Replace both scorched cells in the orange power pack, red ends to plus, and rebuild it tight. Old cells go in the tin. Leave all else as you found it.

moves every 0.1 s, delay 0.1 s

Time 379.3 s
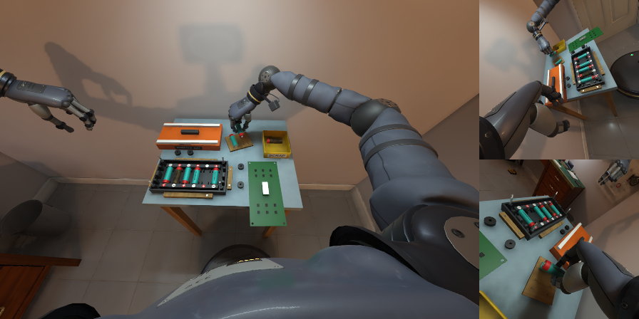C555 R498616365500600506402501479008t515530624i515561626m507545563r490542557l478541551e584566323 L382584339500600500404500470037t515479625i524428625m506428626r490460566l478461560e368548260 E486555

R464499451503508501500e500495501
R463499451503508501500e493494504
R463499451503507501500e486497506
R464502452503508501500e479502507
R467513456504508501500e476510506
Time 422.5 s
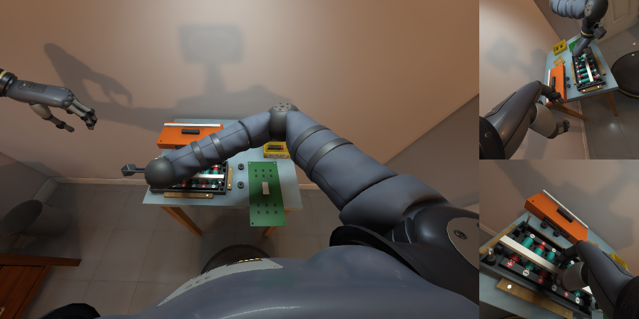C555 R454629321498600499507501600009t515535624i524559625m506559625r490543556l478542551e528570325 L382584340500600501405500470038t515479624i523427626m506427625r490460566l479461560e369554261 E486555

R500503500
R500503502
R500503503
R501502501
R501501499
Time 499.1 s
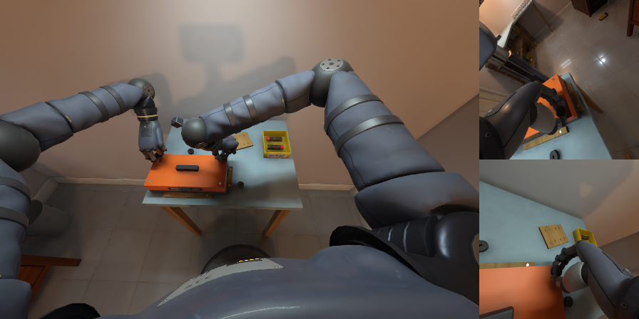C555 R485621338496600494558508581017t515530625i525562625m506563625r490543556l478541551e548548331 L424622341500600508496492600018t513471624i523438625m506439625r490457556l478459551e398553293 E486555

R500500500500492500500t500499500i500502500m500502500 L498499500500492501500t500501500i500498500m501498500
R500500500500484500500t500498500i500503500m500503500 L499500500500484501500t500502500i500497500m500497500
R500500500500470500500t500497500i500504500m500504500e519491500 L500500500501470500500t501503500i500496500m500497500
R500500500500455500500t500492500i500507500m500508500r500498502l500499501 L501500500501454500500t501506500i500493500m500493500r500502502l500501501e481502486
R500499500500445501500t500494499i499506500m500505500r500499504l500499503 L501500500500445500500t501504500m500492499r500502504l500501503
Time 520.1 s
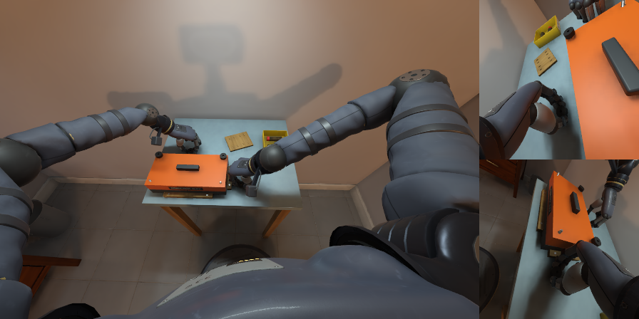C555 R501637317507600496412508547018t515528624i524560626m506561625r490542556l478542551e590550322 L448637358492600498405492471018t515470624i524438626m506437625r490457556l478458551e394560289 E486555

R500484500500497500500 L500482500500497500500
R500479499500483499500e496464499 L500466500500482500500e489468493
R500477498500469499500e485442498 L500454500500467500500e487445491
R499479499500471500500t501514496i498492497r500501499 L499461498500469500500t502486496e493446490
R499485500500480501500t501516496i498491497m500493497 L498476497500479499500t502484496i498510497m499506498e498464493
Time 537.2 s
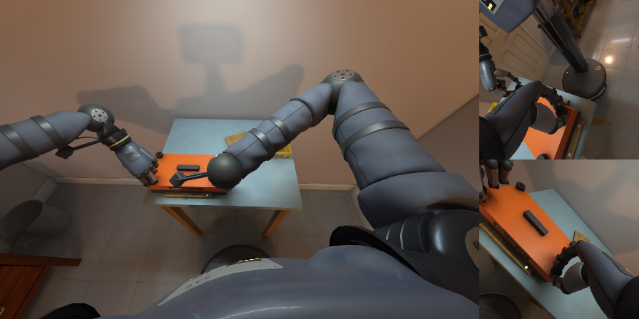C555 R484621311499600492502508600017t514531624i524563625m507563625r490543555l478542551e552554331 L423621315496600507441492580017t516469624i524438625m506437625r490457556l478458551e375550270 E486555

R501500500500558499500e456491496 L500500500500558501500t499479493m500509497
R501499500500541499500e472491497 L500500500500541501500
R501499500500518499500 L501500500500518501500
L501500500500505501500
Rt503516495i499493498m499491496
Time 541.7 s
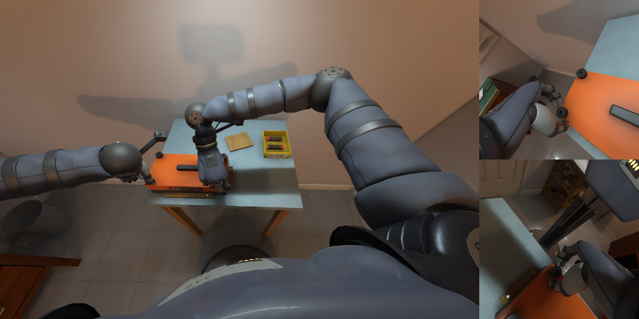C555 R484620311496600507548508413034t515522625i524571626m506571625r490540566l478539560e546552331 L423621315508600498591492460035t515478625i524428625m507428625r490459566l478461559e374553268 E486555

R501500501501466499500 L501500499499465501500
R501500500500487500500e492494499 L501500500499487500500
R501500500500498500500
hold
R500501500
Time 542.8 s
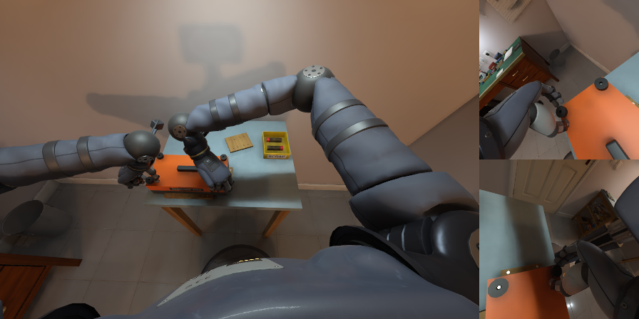C555 R484622312494600505572508431034t515522625i524571626m506571625r490540566l478539560e540551330 L423622315508600499599492490035t515478625i524428625m507428625r490459566l478461559e378555274 E486555

Rt500506500i500494500m500495500 Lm499505500
Rt500506500i500494500m500495500 Lt500495500i500504500m500505500
R500500500500501500500t500505500i499494500m500495500 Lt500495500i500505500m500505500
Rt500502500i500494500m500495500 L500500499500501500500t500495500m500505500
Rt500499500i500499500m500495500 Lt500500499i500505500m500505500
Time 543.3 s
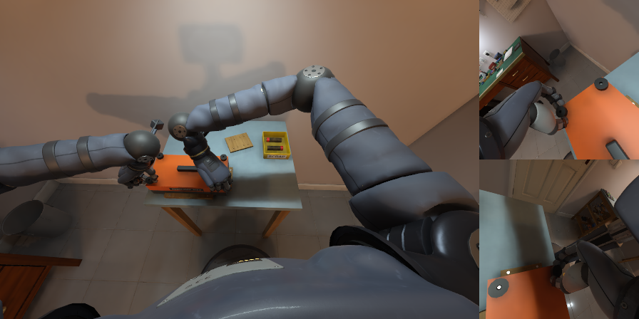C555 R484622312494600505572508431020t515528625i524564626m506564626r490540566l478539560e540551330 L423622315508600499599492489021t515472625i524435625m506436626r490459566l478461559e377555274 E486555

Rt501505499i499496499m500498499 Lt500501500i500505500m500501500
R500501500500501500500t501515496i499493498m500496498r500500498l501501498 L500500500500501500500t500495499i500501500m500502499
R500500500500503500500t502518495i499491497m499494497r500500497 L500500500500503500500t501485496i499504498m500506497r500500498l501500498
R500500500500506500500r500500497l501501497 L501500500500505500500t501481495i499505498m500508497r500500497
R500500500500513500500i498491497m500493497r500500497 L500499500500513500500t501483495i499506498r500500497l501499497
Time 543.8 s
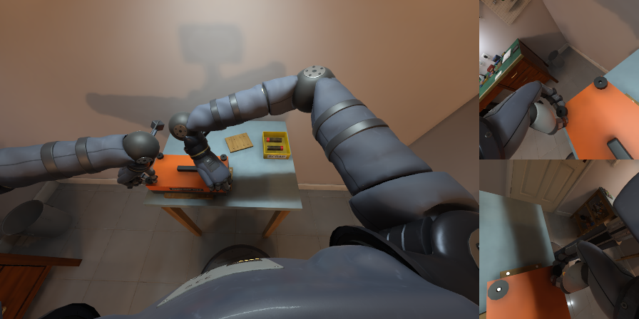C555 R484622311495600506569508428018t514530624i525562626m506563625r490541563l479540557e541552330 L423622315508600499599492485019t515470624i524437625m506437625r490460565l479461558e377555273 E486555

R500500500500523500500r500500497l500500498 L500499501500523500500i499507498r500500497
R500500499500538500500r500500497l500500498e525502503 L500500501501538500500r500500497l501500498e486491478
R500500500500551501500 L500500501501551500500r500500497l500500498
R500500500500557501500t503518494i498490497r500501497l500501498e543501501 L501499501500557500500t501483495r500500497l500500498
R500500500500557500500t504520494m499492497l500501498 L501500501500558500500r500500497l500500498
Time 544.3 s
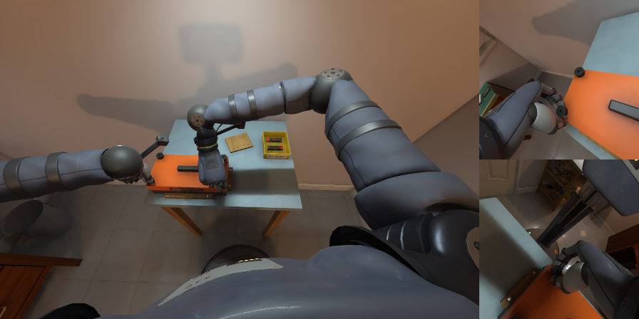C555 R484623312500600508501508400018t514530624i524562626m507563625r490541559l478540554e556554331 L423623315505600494562492422018t516470624i524437625m506438625r490460560l479460554e368551259 E486555

R500500500500556500500t504522493i498488497m499491497r500501497l500501498e541493497 L501500500500556500500t501481494i499508497m499508496r500499497l500499498
R500500500500554501500t504522492i498488496m499491496l500501498 L501500500500554500500t501478493i498510497m499509496l500499498e488492460
R500500500500547501500r500501498e531485494 L501500500500548499500r500499498
R500500500500541500500e519478495 L501499500500541499500r499499498l500499499
R500500500500538500500e510471495 L501500500500538499500l500499499
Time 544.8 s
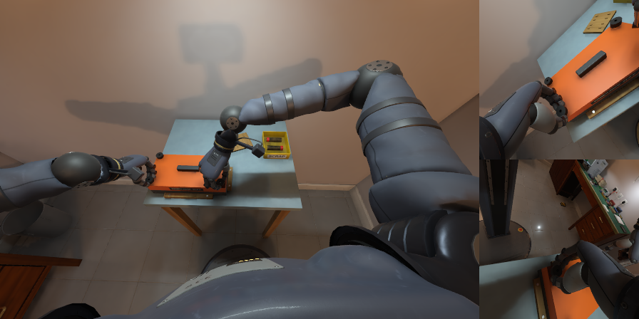C555 R484622312507600505420508440017t514530624i524562626m506562625r490542556l478542551e573546328 L423622315498600492474491404017t516469624i523436625m506438625r490458557l478459552e362547242 E486555

R500500500500535500500t504521493m500492497r500501499 L501500500501536499500
R500500500500532500500t503516495i498491497m500495498 L501499500501532500500e501493502
R500500500500530500500e503492498 L501500500500530500500
R500500499500530500500e512517500 L501500500500530500500e501505507
R501500500500533500500t504519495i498490497m500494498e512528500 L501500499500533500500
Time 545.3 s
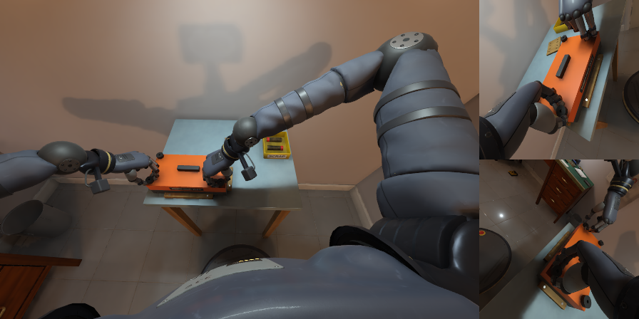C555 R484622311508600500400508495017t514530624i524562625m506562625r490543556l478542551e576540327 L423622315494600495424492435017t516470624i523437625m506438625r490458556l478458551e363546243 E486555

R500500500500537500500t505521493i498489496m500492497 L501500499500537500500
R500500501500540500500t505523493i498487496m500491497 L501500499500540500500
R500500501500545500500 L501500499500545500500
R500500500501551499500 L501500499500551500500e512502535
R500500500501556499500 L501500498500555500500
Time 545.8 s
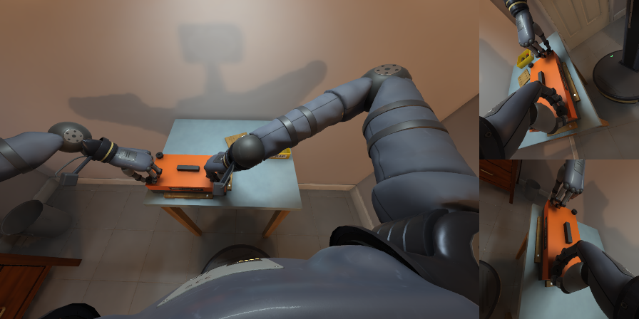C555 R484622312506600494426508567017t514530625i524562626m506562625r490543556l478542551e573553329 L423622315492600501401492508017t516470624i523437625m506438625r490458556l478458551e366549255 E486555

R500500500500558500500e452521506 L500500498500558500500
R500500500500559500500e448519503 L500500498500559500500t500479493r500499500
R500501500500559499500e445500502 L500500498500558501500
R501500500500559498500e446488499 L500500499500558501500
R501500499500558498500e454484497 L499500499500558501500
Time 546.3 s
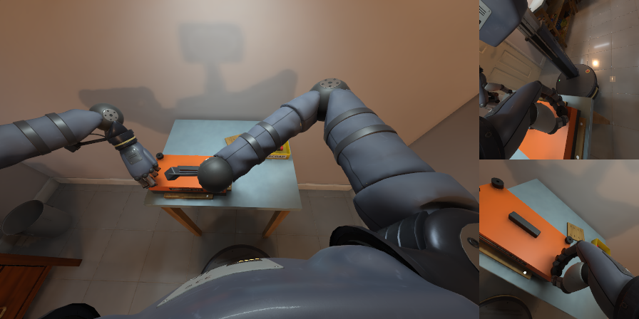C555 R484622312497600492524509597017t514530625i524562626m506562625r490543555l478542551e547557331 L423622315498600508460492591017t516470624i523437625m506439625r490457556l478458551e377550274 E486555

R500500499500541498500e468488496 L499500499500541501500
R500500500500518499500t506523492 L500499499500518501500
hold
R500500500500501499500
L500500499500500501500t499479493m500508497
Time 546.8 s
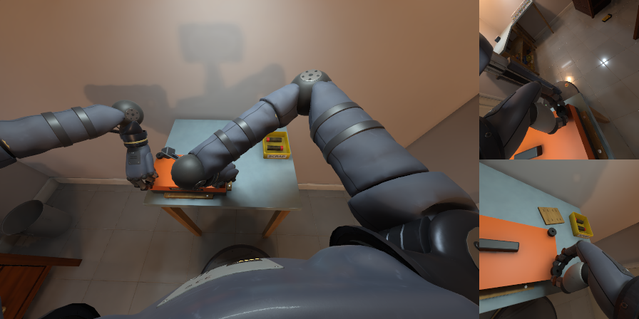C555 R484622312495600494557508581017t514530625i524562626m506562625r490543555l478542551e539553330 L423622315500600508496492600017t516470624i523437625m506439625r490457556l478458551e381549278 E486555

Rt506521493i498489496m499492497 Lt499481493i499509497m500507497
Rt503510498i499495499m500497499 L500500499500499501500t499491498i500504499m500503499
R500500500499498499500t500499500i500501500m500501500 L500500499501498500500t500501500i500499500m500499500
R500500500499492499500t500498500i500502500m501502500 L499500500501492500500t500501500i500498500m500498500
R500500500500484500500t500497500i500503500m500503500 L499500500500484501500t500502500i500497500m500497500
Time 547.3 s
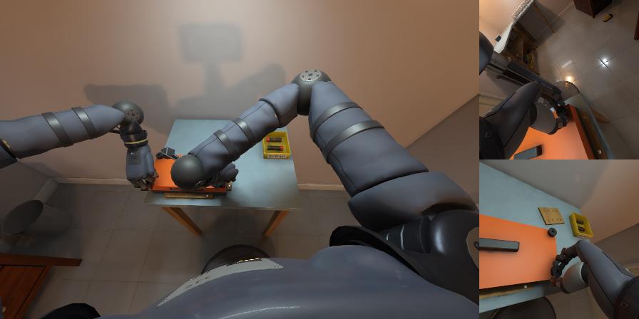C555 R484622312496600494553508584021t514528625i524564626m506563625r490543555l478542551e540553330 L423622315500600508491492599021t515472625i523435625m506437625r490457556l478458551e380549278 E486555

R499500500500469500500t500497500i500503500m500504500e513485502 L500500500500469501500t500503500i500496500m500496500e491501489
R499500500500453499500t500494500i500507500m500508500r500499502l500499501 L500500500501452500500t500506500i500494500m500493500r500502502l500501501
R500500500500444500500m500507500r500498506l500499503e536478502 L500500500501443500500r500502506l501502505e479502468
R500500499500442500500t501497500m500503500r500499504 L500500499500441500500t500503500r500500505l500501504
R500499499500441500500r500497504l501499505e546479497 L500499500500441500500r500500503l500501502e478499462
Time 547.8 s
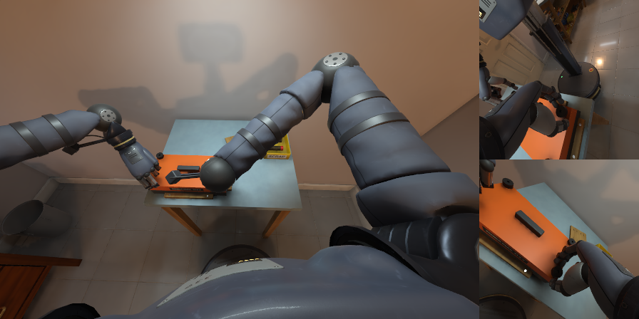C555 R484622312502600493473508596035t514522625i524571626m506572625r490541560l478541554e554543331 L423622315493600505420492559034t515478625i523429625m506429625r490459561l478460555e372550266 E486555

R501499499500441500500r500499505 L500499501500441500500m501499500r500500502l501502503
R501499499499443500500i500500499l500500503e539478492 L500500501501443500500r500500502l501501503e484495459
R500500500499446500500r500501503l500500502 L500500500501446500500t500499500r500500502l501501502
R499499501500457501500e508471492 L500499500501456499500r500500502l500500502
R499499501500474501500r500500501 L500500500501474499500r500500502
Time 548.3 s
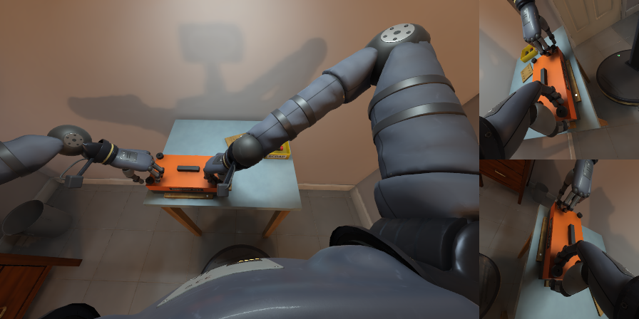C555 R484623311508600498405508529035t515522625i524572625m506571625r490540565l478540558e569531327 L423622315492600497407492464034t515478625i523429625m507428625r490459564l479462558e363549247 E486555

R499499501499487501500l501499501 L500500500501487499500r500500502
R500500501499492500500 L500500500500491500500l500499501
R501500501500492500500 L501500501500492500500r500501501
R501500500500492500500 L501500500500492500500
R500500499500492500500 L499500499500492500500
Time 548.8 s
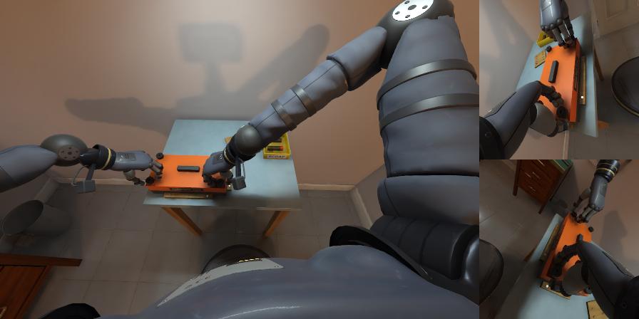C555 R484622311508600500401508509035t515522625i524572625m506571625r490540566l479539559e566524325 L423623315494600496416492447034t515477625i523429625m507428625r490460566l478461560e363548244 E486555

R500500500500492500500 L499500500500492500500
R500500500499492500500 L500500500500492500500e500495498
R500500500499492500500 L501499500500491500500
R500500498500491500500 L500499500500492500500
R500500498500491500500e470474488 L500500500500492500500
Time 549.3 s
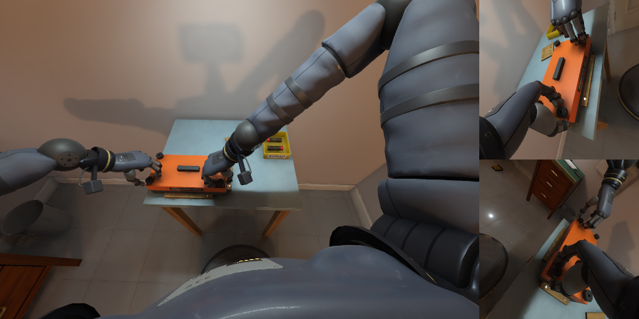C555 R484622311508600500401508493035t515522625i524572625m506571625r490540566l479539559e558514322 L423622315495600495425493434034t515477625i523429625m507428625r490460566l478461560e362547242 E486555

R499500502501493500500e478482491 L500500500500492500500
R499500504502493500500e502502501 L500500500500492500500
R500500500500486500500e533534516 L500500500500486501500
R501500498499476500500 L501500500500476501500e498510493
R503500498499469500500e545573519 L501500501500470500500
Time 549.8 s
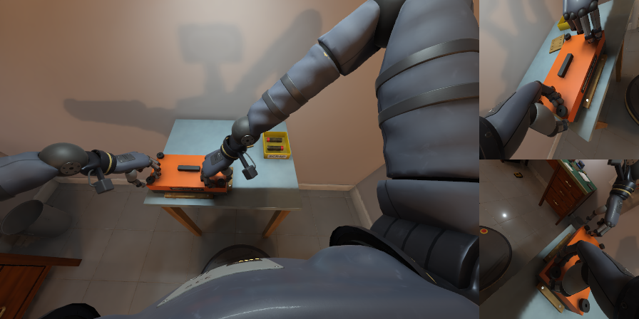C555 R483622311507600503405508469035t515522625i524572625m506571625r490540566l479539559e564523325 L423622315495600494445492417034t515477625i523429625m507428625r490460566l478461560e362548240 E486555

R502500500500466500500e528568512 L500500500500467500500
R500500500500462500500e508558508 L499500500500462500500
R500500500500458500500 L499500500500457500500
R501500500500453499500 L499500500500453500500
R501500500500447499500 L500500501500447500500
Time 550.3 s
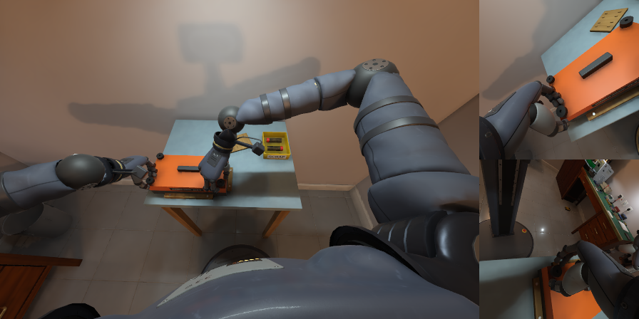C555 R484623312504600507451508413035t515522625i524572625m506571625r490540566l479539559e566550330 L423623315501600492515492401034t515477625i523429625m507428625r490460566l478461560e363552246 E486555

R500500500500443500500e457507504 L500500501500443500500
R500500500500441500500 L499500500500441500500e522509550
R501500500501441500500 L499500499499441501500
R501500500501441500500e459495497 L500500499499441501500e525508543
R501500500501450499500 L501500498499450500500e523499534
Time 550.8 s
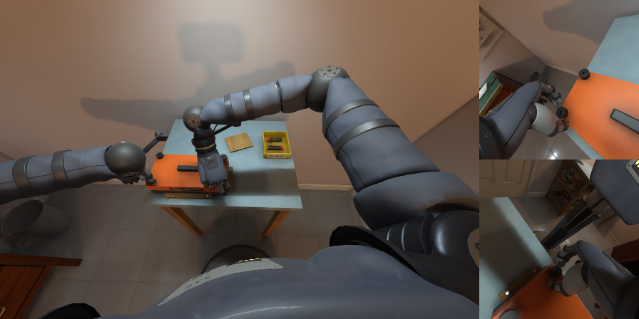C555 R484622311495600506554508416035t515522625i524572625m506571625r490540566l479539559e544551331 L423622315508600498594492466034t515477625i523429625m507428625r490460566l478461560e374557269 E486555

R500499500501472499500 L501500499499472500500
R500500500
hold
hold
hold
Rt500505499i500498500m500497500 Lt500496500i500502500m500503500
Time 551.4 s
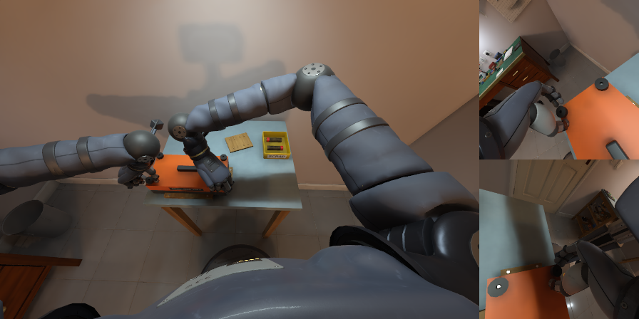C555 R484622311494600506573508432035t515522625i524572625m506571625r490540566l479539559e540550330 L423622315508600499599492490034t515477625i523429625m507428625r490460566l478461560e377556274 E486555

Rt500507499i500496500m500495500 Lt500494500i500505500m500505500
Rt500506500m500495500 Lt500494500m500505500
Rt500504500i500496500m500495500 Lt500494500i500505500m500505500
R500500500500501500500t500504500i500496500m500495500 Lt500495500i500505500m500505500
Rt500499500i500496500m500495500 L500500500500501500500t500500499i500505500m500505500
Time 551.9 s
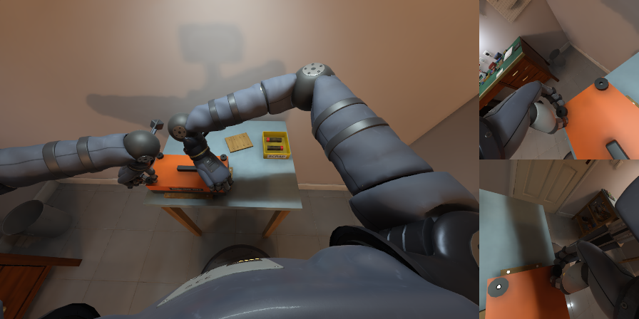C555 R484622312494600506572508431022t515528625i524566625m506564626r490540566l479539559e540550330 L423622315508600499599492490021t515471625i523435625m507435626r490460566l478461560e377556274 E486555

Ri500496501m500499500 Lt500495498i500501499m500502499
R500500500500501500500i500496500m500500499 L500500500500501500500t501486496i499504498m499505497r500499498l501500498
R500500500500503500500t500502500i499500500m500498499 L500500500500503500500t502478493i499508497m499508496r500500497
R500500500500506500500t501510498i499497498m500494498r500500499l500500499 L500500500500505500500t502476492i499510497m499509496r500500497l501500497
R500500500500513500500t501516496i499493498m500491497r500500497l500500497 L500499500500513500500r500500497
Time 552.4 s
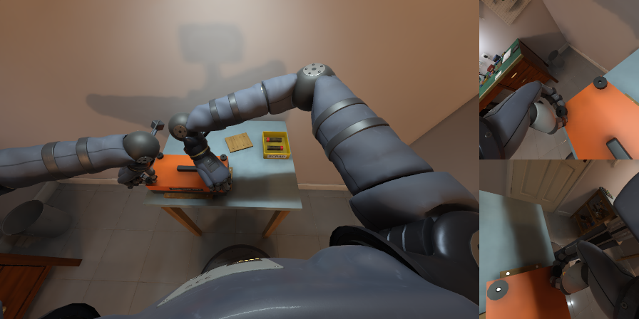C555 R484622311495600506569508428020t515528625i524563625m506563625r490540566l479539559e540551330 L423622315508600499599492485018t515469624i524436625m506437625r490460564l479461558e377556273 E486555

R500500500500523500500i499493498 L499499500500523500500t502479493r500500497l501500497
R499499500500538500500t502515496m499491497r500500497l501500497e525502503 L499499501500538500500r500500497e485489478
R499500500500551501500r500500497 L499500501500551500500r500500497l500500498
R499500500500557501500t502516495i499494498m499490496l501501498e542499502 L500500500501557500500t501479493r500499497l500500498e476491456
R499500500500558500500t502518495i499492498m500489496r500500497l500500498 L500499500501558500500
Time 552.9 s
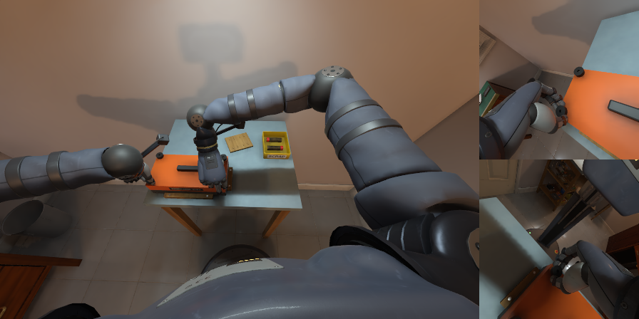C555 R484622312500600508501508400018t515529624i524562625m506563625r491540561l479539555e555552331 L423623315505600493562492422017t516468624i524437625m505437625r490460559l479461554e368552260 E486555

R499500500500556500500t502520493i499491497m500489495l500500498 L500500500500557499500t500479493r500499498l500499498
R500500500500553501500i498492497r499500497l500500498e525500497 L501500500500554499500e488491460
R500500501500547501500t502515495i498495498m499491496r499501498l500501498e530481494 L501499500501548499500
R500499501500542501500t502515496e518469495 L501499500501542499500r499499499l500499499e497490482
R500499501500538500500t502516495i499494498r500501499l500501499 L500499500501538499500
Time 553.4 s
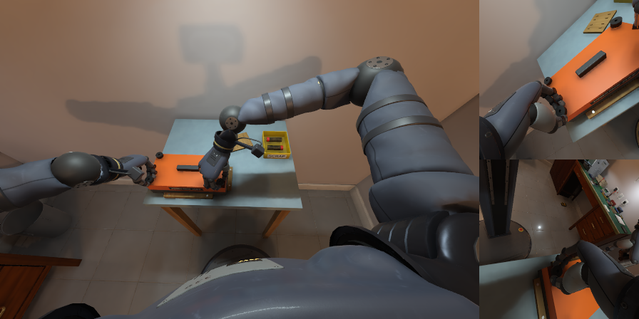C555 R484622312507600505420508440018t515530624i523562625m506563625r490540558l479540552e572543329 L423622315498600492474492404017t515468624i524437625m505436625r490459557l478459552e362547242 E486555

R500500501500535500500t502517495i499493498m500490496r500501499l500501499e501467495 L501500501501535500500
R501499500500531501500t501515496i499494499m500491497e499474495 L501499501500531500500m501510496r500499499l500499499
R500499500500529500500r500502499l500501499e505494498 L501499501500529500500
R500500500499528500500l500501500e512517500 L501500500500529500500e501504506
R501500500500532500500t502517495i499494498m499490496e516531501 L501500500500532500500
